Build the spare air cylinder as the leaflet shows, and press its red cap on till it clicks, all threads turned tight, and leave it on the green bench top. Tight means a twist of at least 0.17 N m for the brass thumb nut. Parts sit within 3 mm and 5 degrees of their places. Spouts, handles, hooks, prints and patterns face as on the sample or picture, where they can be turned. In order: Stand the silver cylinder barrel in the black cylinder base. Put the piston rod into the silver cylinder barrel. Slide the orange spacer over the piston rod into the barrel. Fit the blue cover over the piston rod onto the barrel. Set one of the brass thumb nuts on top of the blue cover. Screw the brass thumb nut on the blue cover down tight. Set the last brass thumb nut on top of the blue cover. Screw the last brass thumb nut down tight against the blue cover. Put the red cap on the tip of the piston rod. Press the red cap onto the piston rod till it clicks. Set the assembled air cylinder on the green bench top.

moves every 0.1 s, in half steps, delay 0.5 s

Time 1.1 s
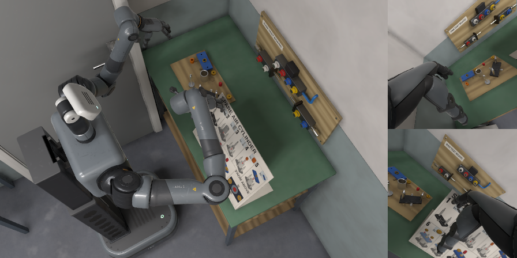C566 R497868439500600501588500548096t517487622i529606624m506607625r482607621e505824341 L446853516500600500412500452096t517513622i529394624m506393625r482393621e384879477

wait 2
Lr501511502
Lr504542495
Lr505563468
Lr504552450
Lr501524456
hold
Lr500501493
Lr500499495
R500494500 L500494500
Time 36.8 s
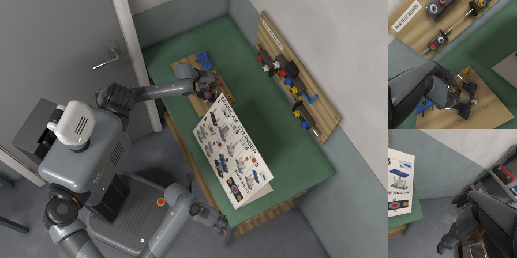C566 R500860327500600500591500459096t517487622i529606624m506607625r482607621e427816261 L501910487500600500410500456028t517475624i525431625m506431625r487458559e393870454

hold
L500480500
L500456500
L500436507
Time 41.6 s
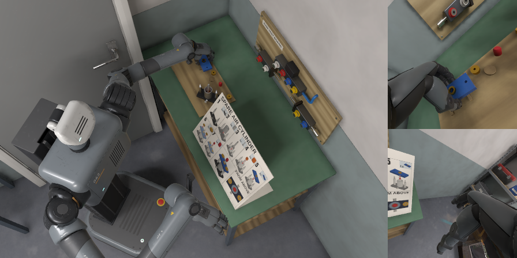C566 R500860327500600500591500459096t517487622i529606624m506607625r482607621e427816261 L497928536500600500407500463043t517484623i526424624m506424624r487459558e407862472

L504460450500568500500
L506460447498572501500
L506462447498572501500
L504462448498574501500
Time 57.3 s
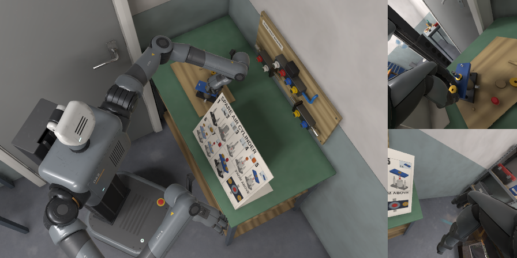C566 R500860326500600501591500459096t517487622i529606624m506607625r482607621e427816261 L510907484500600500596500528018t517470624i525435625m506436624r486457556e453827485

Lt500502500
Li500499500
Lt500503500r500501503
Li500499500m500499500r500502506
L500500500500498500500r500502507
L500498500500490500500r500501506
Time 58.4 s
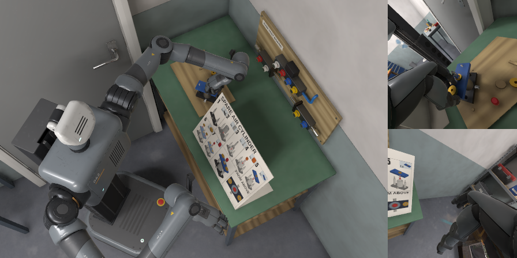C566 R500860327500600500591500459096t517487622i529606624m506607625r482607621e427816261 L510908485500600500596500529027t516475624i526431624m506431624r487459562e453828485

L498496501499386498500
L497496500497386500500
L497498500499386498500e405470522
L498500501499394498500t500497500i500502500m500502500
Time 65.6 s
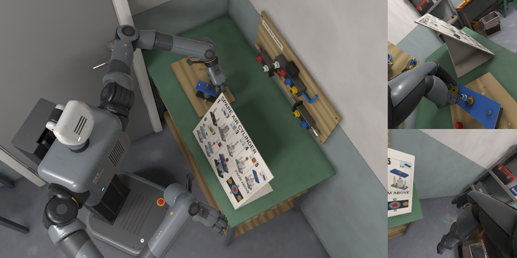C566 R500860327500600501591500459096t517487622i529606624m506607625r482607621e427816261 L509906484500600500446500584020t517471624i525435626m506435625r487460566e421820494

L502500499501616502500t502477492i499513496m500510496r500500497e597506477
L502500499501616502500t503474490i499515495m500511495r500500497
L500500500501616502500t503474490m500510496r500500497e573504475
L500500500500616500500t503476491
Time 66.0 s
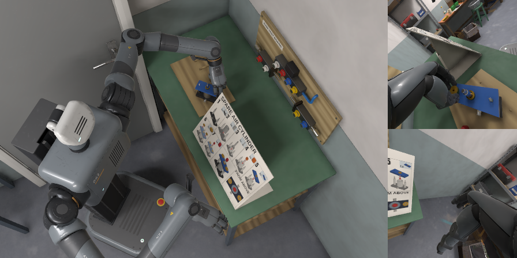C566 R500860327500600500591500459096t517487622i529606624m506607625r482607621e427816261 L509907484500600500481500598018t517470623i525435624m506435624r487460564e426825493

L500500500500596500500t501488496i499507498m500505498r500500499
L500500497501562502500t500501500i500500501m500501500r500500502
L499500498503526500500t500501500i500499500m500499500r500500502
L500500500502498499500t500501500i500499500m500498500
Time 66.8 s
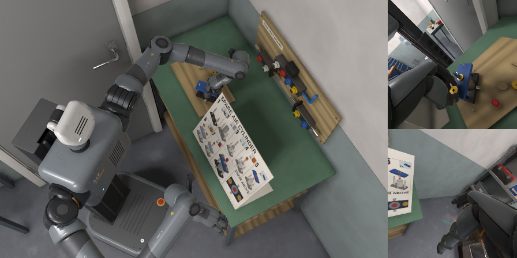C566 R500860326500600500591500459096t517487622i529606624m506607625r482607621e427816261 L510907484500600500595500531018t517470623i525435625m506437624r487460560e453828485

L497496502497386500500t500501500i500499500m500498500r500500502
L498498501499386498500t500502501i500499500m500497501r500500504e418476527
L498500501499384498500t500503501i500499500r500500504
L498500501499386498500i500499500r500500503
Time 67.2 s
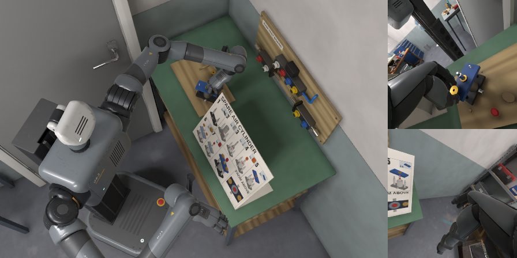C566 R501861327500600501591500459096t517487622i529606624m506607625r482607621e427816261 L510907484500600501576499565022t517472623i525433625m506434624r487460561e451828486

L498498501499406498500t500495500i500505500m500504500r500500503
L499500498499442498500m500505500r500500502
L499502498499472498500i500502500m500505500
Lt501494499i500503499m500502499r500500499
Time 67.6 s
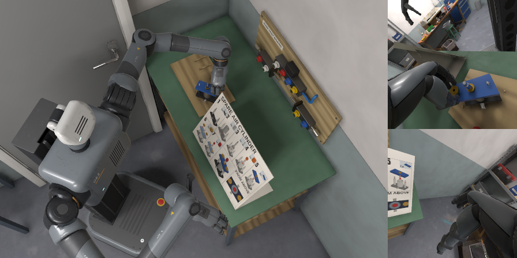C566 R500860327500600500591500459096t517487622i529606624m506607625r482607621e427816261 L509907484500600501501499600026t517474623i525432625m506432624r487460563e437825492

L501502502t501488496i500506498m500504498r500500497
hold
Lt501487496i499508498m500506498r500500497
L500500500500504500500t502484495i499511497m500508497r500500497
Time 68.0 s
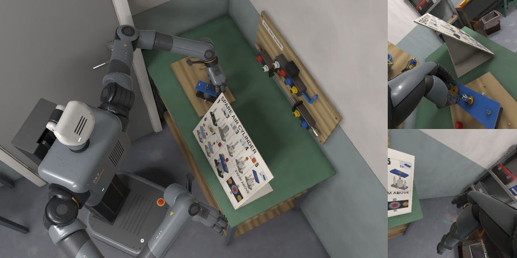C566 R500860327500600500591500459096t517487622i529606624m506607625r482607621e427816261 L509907484500600500446500584020t517471624i525434625m506435625r487460567e421820494

L502500499500512500500t502487497i499509498m500506498r500500497
L502502499500538500500r500500497
L500502500501578502500r500500497
L502502499501604502500e591524486
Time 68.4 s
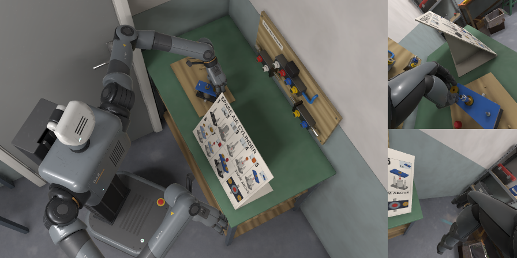C566 R500860327500600500591500459096t517487622i529606624m506607625r482607621e427816261 L509907484500600500444500583017t516469623i525434624m506436624r487460564e419820494

L502502499501612502500r500499498
L502502499501614502500
L500502500501614502500t501488497i499507498m500504499r500499498
L500502500501616502500t500490497m500503499r500499499e566504475
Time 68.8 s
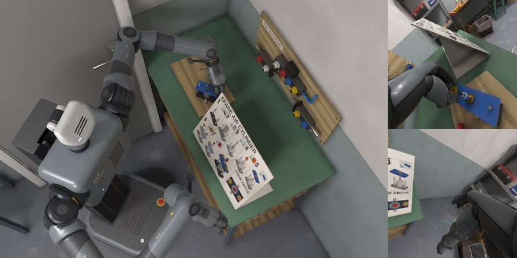C566 R500860327500600500591500459096t517487622i529606624m506607625r482607621e427816261 L509907484500600500463500593016t517469623i525435625m506437624r487460560e422822494

L499504498501616502500i500506498r500499499
L499502498501594502500t500495498i500503499m500502499
L499502498500560500500t501500500i500500501m500501500r500501501
Lt500501500i500499500m500499500r500501501
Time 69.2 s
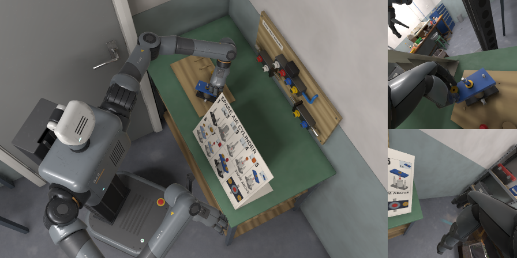C566 R500860327500600500591500459096t517487622i529606624m506607625r482607621e427816261 L510907484500600500544500590016t517469623i525435625m506437624r487459558e441827490

L500500500502496499500t500501500i500498500m500498500
L500500500500462500500t500501500m500497500
L498498501500420500500t500502500i500497500m500497500
L498498501500394500500t500504500i500497500m500497500
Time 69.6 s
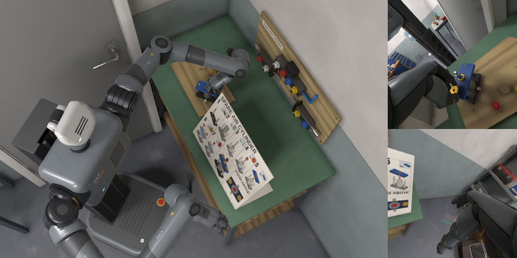C566 R500860326500600500591500459096t517487622i529606624m506607625r482607621e427816261 L510906484499600500593501536018t517470623i525435625m506437624r487458557e453828486

L498498501499386498500i500498500e447490523
L498498501499384498500r500501504
L498498501499384498500m500499500r500501505
L498498501499386498500r500501506e408480522
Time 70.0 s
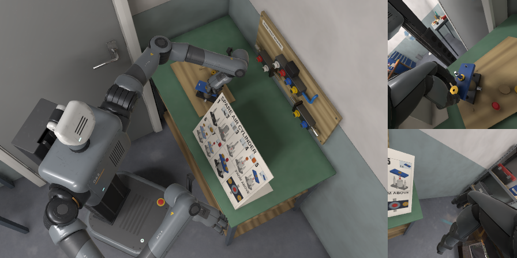C566 R500860327500600500591500459096t517487622i529606624m506607625r482607621e427816261 L510907484500600500588500548022t517472623i525433625m506434624r487459558e452828486

L498500501499386498500r500500505
L500500500499404498500t500496501i499506500m500504501r500500504e419470511
L500500500498440497500
Lt500495500m500505500
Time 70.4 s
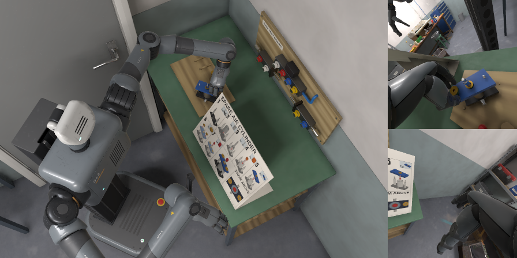C566 R500860327500600500591500459096t517487622i529606624m506607625r482607621e427816261 L509907484500600501522499598028t517475623i526430625m506432624r487460560e441827490

L501500502499502498500t500497499i500502499m500501499
L501502502500536500500t500493497i500504498m500502498r500500498
L500502500501578502500t500498500i500503500m500501500r500500501e569524493
L502500499501606502500t500494499i499506499m500503500r500500499
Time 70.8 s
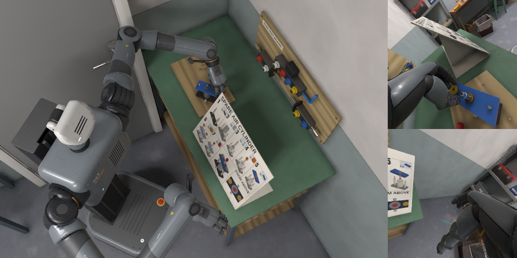C566 R500860327500600500591500459096t517487622i529606624m506607625r482607621e427816261 L509907484499600500450499587025t517474624i525433625m506433625r487460566e422822494

L502500499501614502500t501486497i499510498m500507498r500499498e599518481
L502500499500614500500t502478493i499513496m500511496r500500497
L502500499500614500500t501482494i499510497m500508497r500500497
L502500499503614500500t501487496i499508498m500505498r500500497
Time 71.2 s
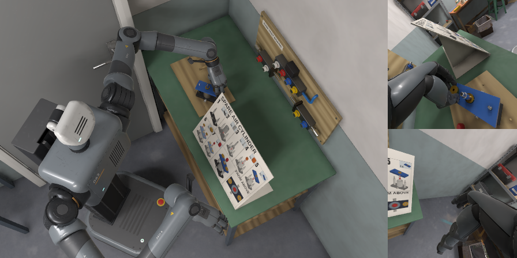C566 R500860327500600500591500459096t517487622i529606624m506607625r482607621e427816261 L509907484500600500462500593019t517470623i525434625m506436624r487460566e422823494

L499500498503614500500t500491497i500506498m500503498r500500497e553500482
L499500498503596500500t500495499i500503499m500502499r500500499
L499500498503562500500t500499500i500501500m500501500r500500502
Lt500501500i500499500m500499500
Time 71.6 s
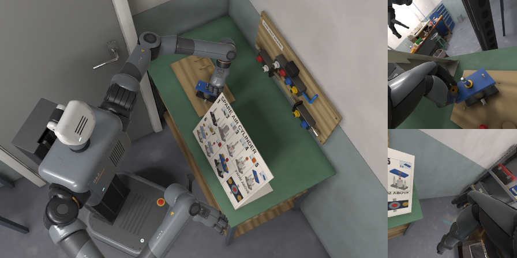C566 R500860327500600500591500459096t517487622i529606624m506607625r482607621e427816261 L509907485500600499544501590016t517469624i525436625m506438624r487460564e442827490

L500500500500496500500t500501500i500499500
L500498500500460500500t500501500i500498500m500498500
L500498500500420500500t500502500i500497500m500497500
L498498501499394498500t500504500i500496500m500495500r500500501
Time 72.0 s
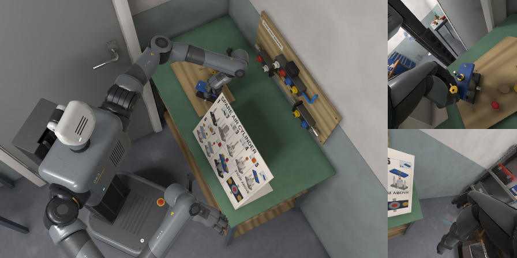C566 R501860326500600500591500459096t517487622i529606624m506607625r482607621e427816261 L510907484500600500594500535017t517470624i525435625m506437624r487460561e452828486

L498498501497386500500r500500502e445486522
L497496502497386500500r500500503
L498496501499386498500t499501500
L498500501500384500500
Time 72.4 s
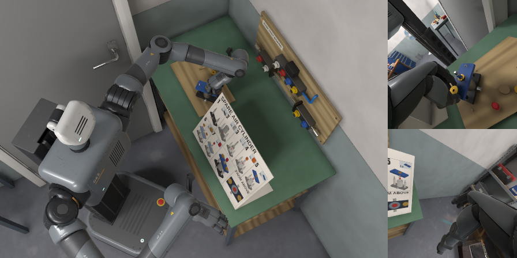C566 R500860327500600500591500459096t517487622i529606624m506607625r482607621e427816261 L510907484500600501587500548021t517472624i525433625m506435624r487459563e452828486

L498502501499384498500i500501500e404474517
L498500501499406498500t500494500i499507500m500504501
L499500498499442498500
L502500499499474498500i500503500m500505500
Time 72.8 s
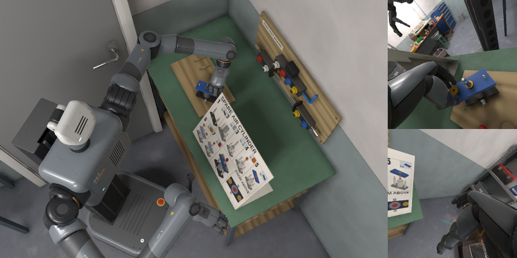C566 R500860327500600500591500459096t517487622i529606624m506607625r482607621e427816261 L509907485500600500522500597029t517475624i526430625m506430624r487460566e442826490

L500502500499492498500t500498499i500503499m500501499
L501502502t501494498i500505498m500502498r500500498
Lt501496498m500500499r500500497
Lt501494499m500501500
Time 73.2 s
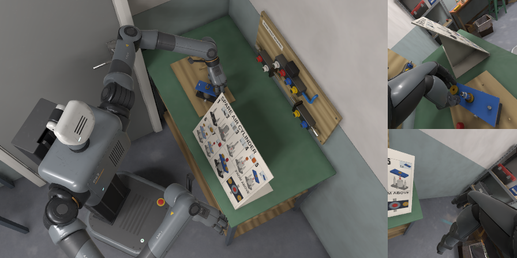C566 R500860327500600500591500459096t517487622i529606624m506607625r482607621e427816261 L509907484499600500450500587024t517473624i525433625m506432625r487460566e423821494

Lt501492498i499506498m500502499r500500497
L500500500502508499500t501490497i499507498m500503499r500500497
L500500500502522499500t501490497m500503499
L500500500501556502500t501488497i499509498m500504499r500500497e546514496
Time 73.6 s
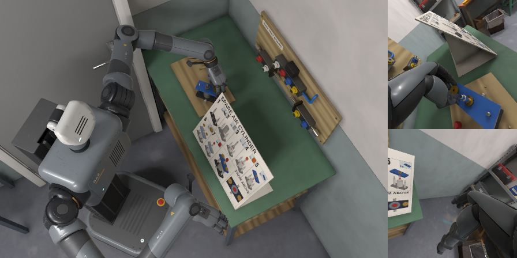C566 R500860327500600500591500459096t517487622i529606624m506607625r482607621e427816261 L509907484500600499444500583019t517470623i525434625m506435624r487459565e420820494

L502500499501592502500t501486496i499510497m500505498
L502502499501610502500r500499497
L502502499501614502500t501485495i499511497m500505498e597518477
L502500499501614502500t501483494m500505498r500499498
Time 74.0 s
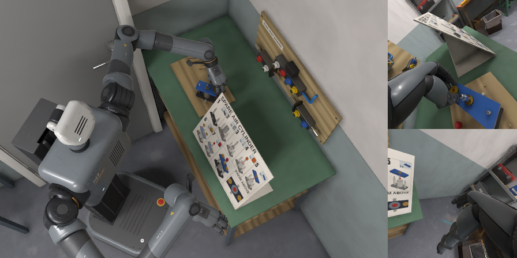C566 R500860327500600500591500459096t517487622i529606624m506607625r482607621e427816261 L509907484500600500448500585018t517469623i525435625m506436623r487459561e420821494

L500500500501614502500t502481494i499512497m500506498r500499499
L499502498501616502500t502482494r500499499
L499502498503610500500t501487496i499509497m500505498
L499500498502578499500t500495499i500503499m500502499
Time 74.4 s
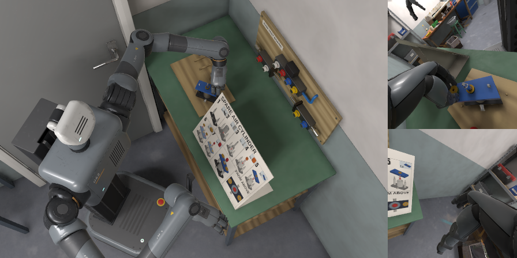C566 R500860327500600500591500459096t517487622i529606624m506607625r482607621e427816261 L509907484500600500514500599017t517469623i525435624m506437623r487459558e434825492

L499500498500542500500t500501500i500499500m500499500r500501501
L500500500500510500500t500501500i500498500m500498500
L500500500500480500500t500501500i500498500m500498500e501496502
L500498500500440500500t500502500i500498500m500498500
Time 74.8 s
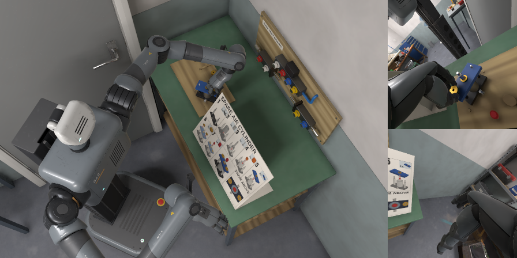C566 R500860327500600500591500459096t517487622i529606624m506607625r482607621e427816261 L510907485500600500584500555016t517469623i525435625m506437623r486458557e450828486

L498496501500404500500i500498500m500498500
L497498502500388500500m500499500
L497498502499386498500t500502500i500499500m500498501r500501504e437484525
L498498501499386498500t500503500i500499500m500498501r500501505
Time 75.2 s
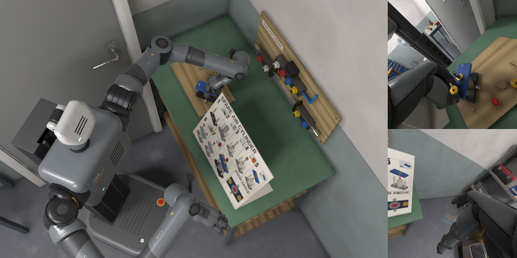C566 R500860327500600500591500459096t517487622i529606624m506607625r482607621e427816261 L510907484500600500595500532020t517471623i525433625m506435623r487458557e453828485

L500498500499386498500m500498501r500501506
L500500500499384498500r500500505e404476520
L498500501499390498500t500498501i500503500m500502501r500500504
L497500500499422498500t500496500i499505500m500505500
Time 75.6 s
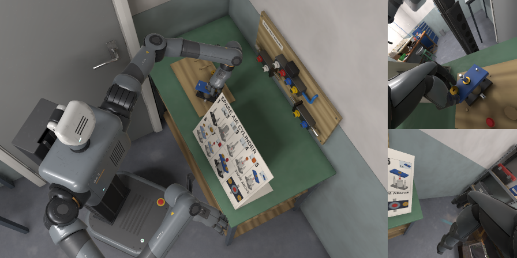C566 R501860327500600501591500459096t517487622i529606624m506607625r482607621e427816261 L510907485500600501552500586024t517473623i525431625m506433623r487459558e447828488

L499500498498460497500t500495500i499505500
L502500499499492498500i500502499m500501499e484510499
L501502502500516500500t501489497i500505498m500504498r500500498e505524497
L501502502500558500500t502481494i499509497m500508497r500500497
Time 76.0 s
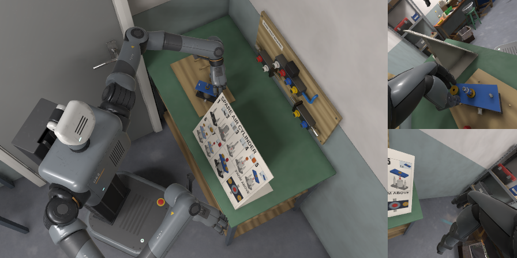C566 R500860327500600500591500459096t517487622i529606624m506607625r482607621e427816261 L509907484499600501470499595028t517475623i526430625m506431624r487460565e429823493

L502502499500594500500t502481493i499510497m500509496
L503502498500612500500t502479492i499512496m500510496r500500497e602522484
L503500498501616502500r500500497
L502500499503616500500t502478492i499513496m500510496e594502477
